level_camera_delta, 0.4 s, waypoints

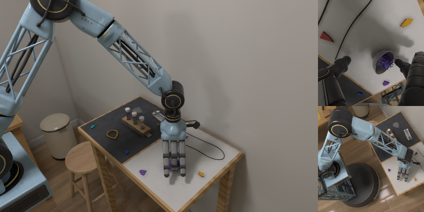R 23 727 739, -1 100 0, -1 0 -100, 125, tips 0 -68 172, 30 121 161, 0 80 174, -30 125 157. Base. Camera 766, -3 55 83, 100 5 0

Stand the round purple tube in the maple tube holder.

R497453500502496486447t500520502i500505496m500467503r500499501 B500500500
